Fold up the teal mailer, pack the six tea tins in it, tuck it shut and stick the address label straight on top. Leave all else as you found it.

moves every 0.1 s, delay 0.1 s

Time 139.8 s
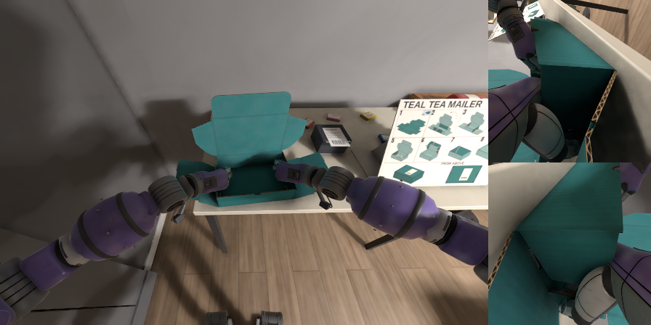C550 R538625347507561579400501508000t515534623i521545624m505549624r488551622e606572256 L478621337492568573401500490020t515471625i521436625m504436625r488435622e401584254 E500550

L499461499486497495500
L493464499484495494500
L486468499482493493500t500499500
L476479498481492492500
L469486498480490490500
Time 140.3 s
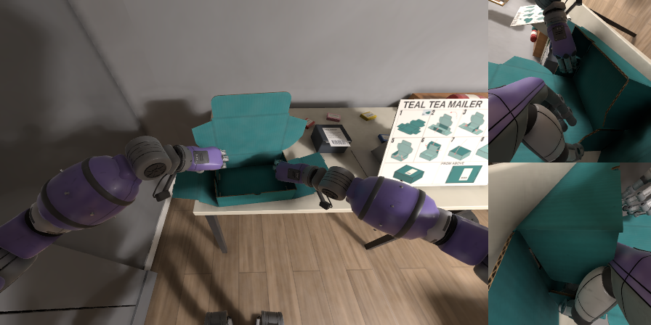C550 R538625347507561579400501508000t515534623i521545624m505549624r488551622e606572256 L475604336494583555402504483027t515474624i521433625m504433625r488433622e396573262 E500550

L465491498481489490500
Rt504527489i497484492m500494496 L464491498481489490500
L464493497481489490500
L464494497481488489500
L462499497482487489500
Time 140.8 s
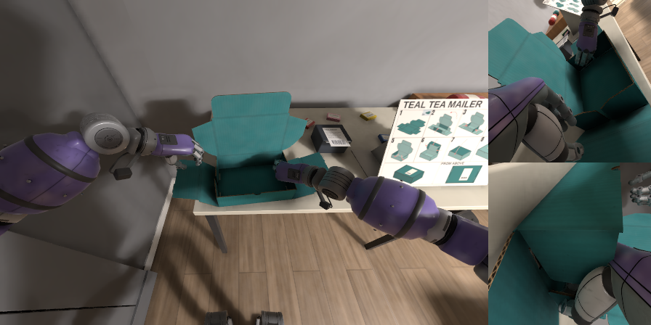C550 R538625347507561579400501508000t515534623i521545624m505549623r488551622e606572256 L457598333504598520409512461026t515473624i521433625m504433625r488433622e388564259 E500550

L462505496485486489500
L462514495488485489500
L465518495492485490500
L478514497496490494500
hold
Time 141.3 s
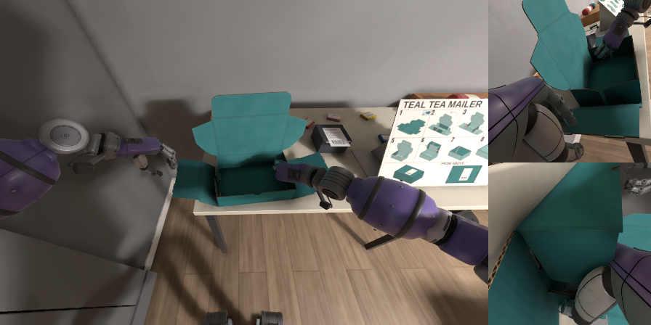C550 R538625347507561579400501508000t515534623i521545624m505549623r488551621e606572256 L438601330522598498425516436026t515473624i521433625m504433625r488433622e382559249 E500550

hold
hold
hold
hold
hold
L502501500
